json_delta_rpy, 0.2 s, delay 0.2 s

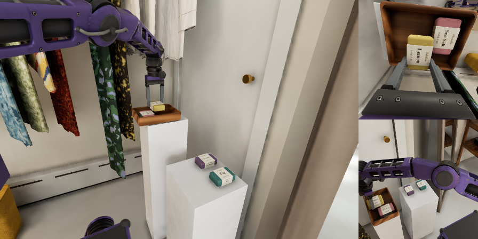R 523 502 844, 2 5 -100, -100 0 -2, 54. Camera 280 -227 1070, 43 82 -38, 89 -45 3

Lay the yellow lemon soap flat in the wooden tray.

{"arm": {"position": {"x": -5.5, "y": -0.4, "z": -6.8}, "grip": 0.57}}
